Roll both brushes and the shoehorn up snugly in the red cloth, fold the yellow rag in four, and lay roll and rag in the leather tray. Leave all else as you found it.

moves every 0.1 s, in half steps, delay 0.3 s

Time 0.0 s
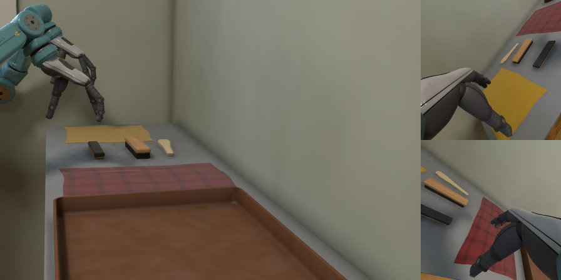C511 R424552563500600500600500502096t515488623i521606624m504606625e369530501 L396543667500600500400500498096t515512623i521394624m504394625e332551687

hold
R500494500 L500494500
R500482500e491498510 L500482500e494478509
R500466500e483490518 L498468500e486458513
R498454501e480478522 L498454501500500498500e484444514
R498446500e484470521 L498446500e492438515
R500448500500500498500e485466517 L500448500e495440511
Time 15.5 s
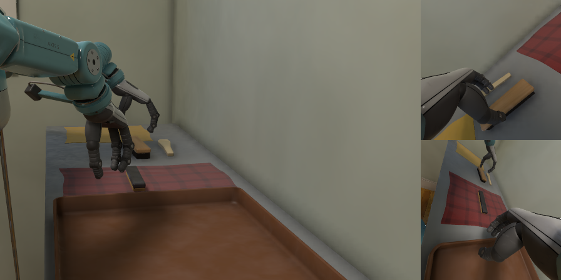C511 R458562485501600500542499591041t515519624i521575625m504574625e425495397 L454569615502600500406502467059t515490624i521416625m504416626e359523624

L497544497t500495500i500505500m500505500
L498528500500498500500t500495500i500505500
L500512500t500494500m500501500
Lt500499500m500502500
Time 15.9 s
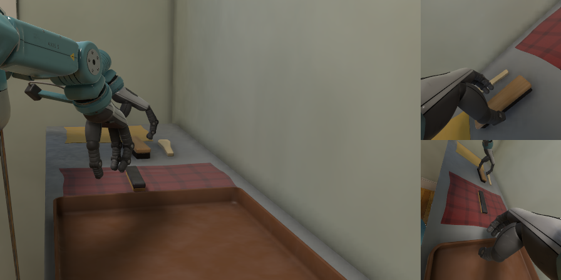C511 R458562485501600500542499591041t515519624i521575625m504574625e425495397 L454576615502600500406502465054t515488624i521418625m504418626e358525621

L500500500t500496500i500503500m500503500
Lt501491499i500507499m501505499
Lt500496500i500504500m500504500
Lt500496500i500504500m500505500
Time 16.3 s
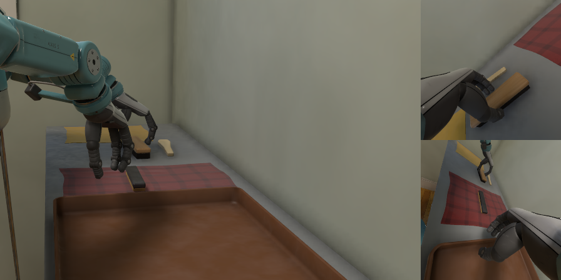C511 R458562485501600500542499591041t515519624i521575625m504574625e425495397 L454577614502600500406502465047t515484624i521422625m504421626e358526620

Lt499503500i500498500m500505500
Lm500505500
Lt500495500i500503500m500501500
Lt501485498i500509499m500501499
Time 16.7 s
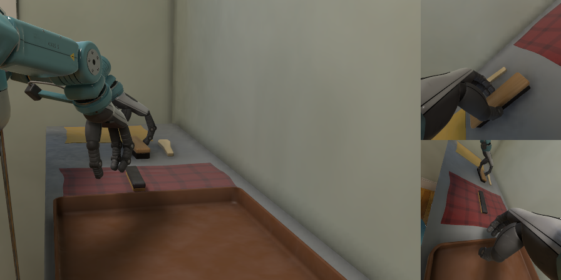C511 R458562485501600500542499591041t515519624i521575625m504574625e425495397 L454577615502600500406502465038t515480624i521426625m504426626e358526620

Lt502478495i500513498m500503498
L500496500m500506498
L500476500t501481495i499513497m500508498
L500458500
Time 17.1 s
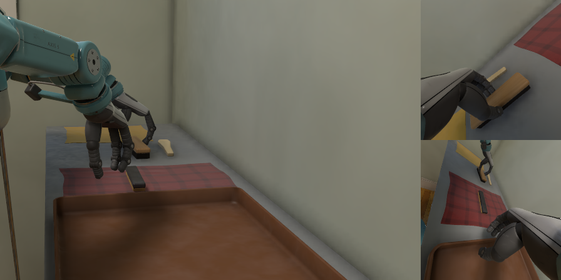C511 R458562485501600500542499591041t515519624i521575625m504574625e425495397 L454577615502600500406502465035t515477624i521427625m504426625e358526620

L500464500
hold
hold
hold
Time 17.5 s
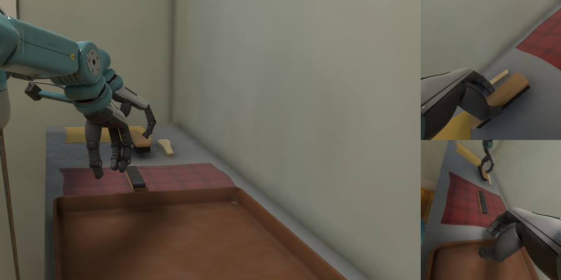C511 R458562485501600500542499591041t515519624i521575625m504574625e425495397 L453571615502600501406502465035t515477624i521427625m504427625e358525622

L509480465500502500500
L518462430500504500500
L526464405500504500500
L528478400500504500500
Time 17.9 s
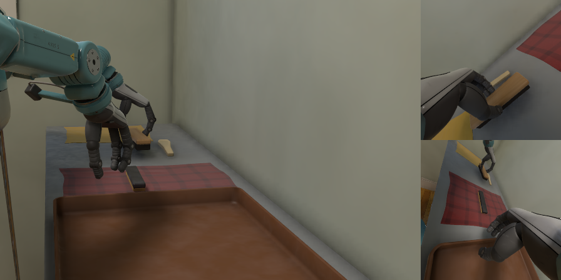C511 R458562485501600500542499591041t515519624i521575625m504574625e425495397 L455569610502600500406502466035t515477624i521427625m504427625e359525622

L526488397500506500500
L526492397e551524447
L527498395500504500500e552520443
L527502395500504500500
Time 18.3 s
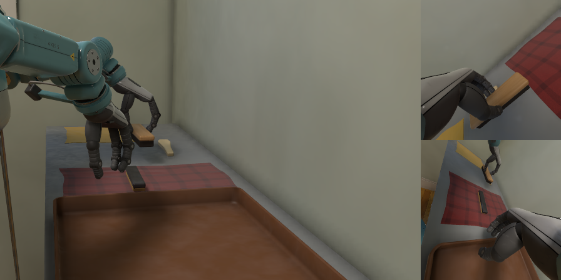C511 R458562485501600500542499591041t515519624i521575625m504574625e425495397 L459564592502600501405502468035t515477624i521427625m504427625e369531612

L527506395500506500500
L526508397500506500500
L526512397498506500500e547502446
L526520399e551494455
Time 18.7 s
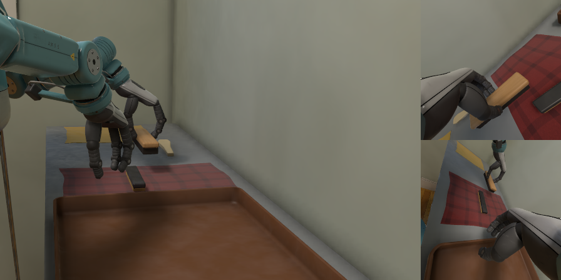C511 R458562485501600500542499591041t515519624i521575625m504574625e425495397 L465565571502600501404502471035t515477624i521427625m504427625e379535599

L524534407500502500500e539496450
L518546420e525500442
L510544451e510502461
L504534483t501486497i500510498m501506499
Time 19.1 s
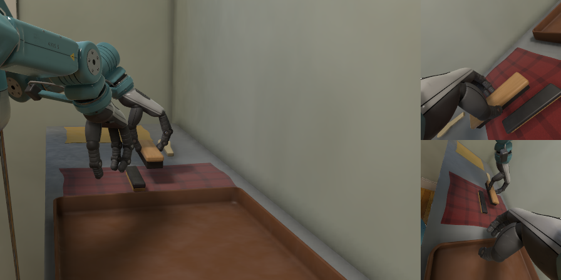C511 R458562485501600500542499591041t515519624i521575625m504574625e425495397 L471570548502600501403502474035t515477624i521427625m504427625e388535588

L500522500t500495499i500503499m500502499
Lt500501500i500499500m500499500
Lt500501500
L500500500t500502500i500498500m500498500
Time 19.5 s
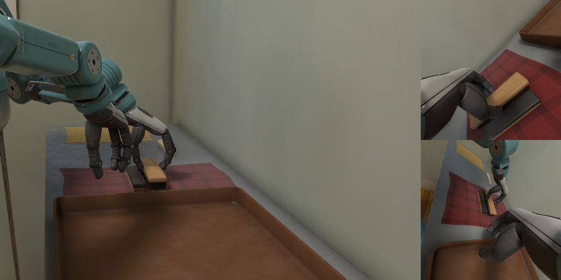C511 R458562485501600500542499591041t515519624i521575625m504574625e425495397 L472577544502600501403502474036t515478624i521427625m504427625e389535582

Lt500502500i500498500m500497500
Lt500506500i500494500m500494500
Lt500511500i500492500m500493500
Lt500509500i500494500
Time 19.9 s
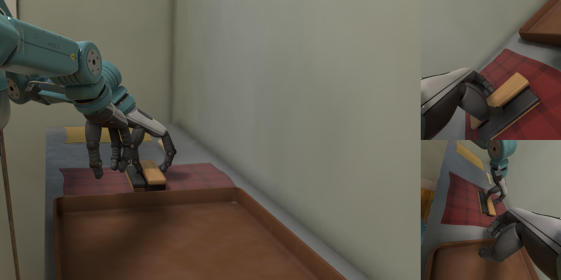C511 R458562485501600500542499591041t515519624i521575625m504574625e425495397 L472577544502600501403502474040t515480624i521425625m504425625e389535582

L500488500t500505500
L500464500
L501446519t500498500m501501500
L501450554500502500500t500492500i500503500m501502500
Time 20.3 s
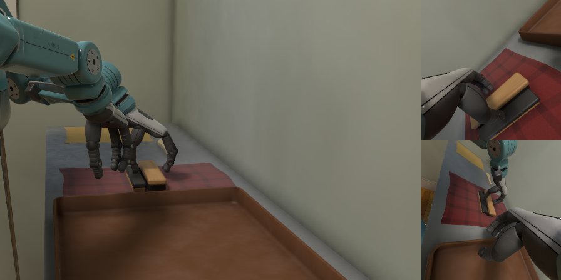C511 R458562485501600500542499591041t515519624i521575625m504574625e425495397 L472576544502600501403502474056t515489624i521418625m504418625e389535582

L501462587t500497500i500502500
L501474601500502500500t500497500m500501500
L502482606500502500500t501491499i500507500m500504499e483484576
L502488606t500499500i500501500m500501500e480480578
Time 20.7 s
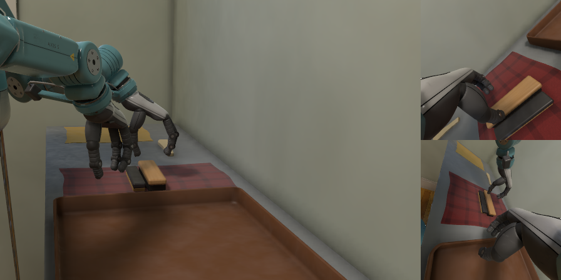C511 R458562485501600501542499591041t515519624i521575625m504574625e425495397 L472566556502600501403502475050t515484624i521420625m504419625e389534590

L504492608500502498500t500493500i500505500m500503500
L502494608t499505500i500499500m500501500
L502496608500502500500m500501500
L502496606500502500500t500505500
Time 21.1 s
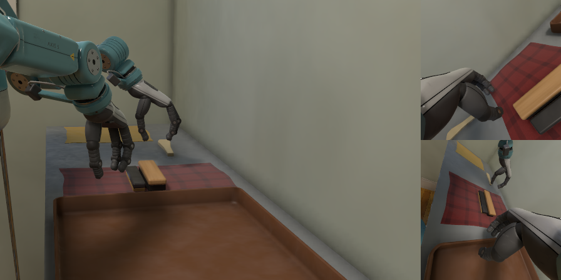C511 R458562485501600501542499591041t515519624i521575625m504574625e425495397 L472563575502600500403503476044t515481624i521423625m504421625e385530605

L504500606
L502502608500502500500
L502504608
L502508608500502498500
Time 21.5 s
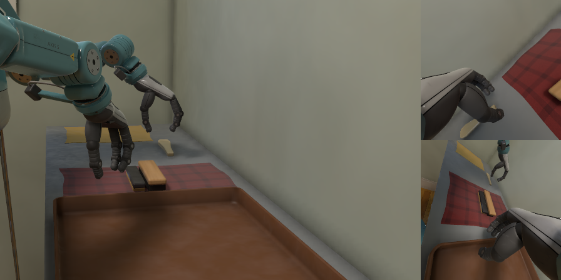C511 R458562485501600501542499591041t515519624i521575625m504574625e425495397 L473563598503600500403503478047t515484624i521423625m504422625e379525617

L503516604500502498500
L502530598
L501530577500502498500
L500520539
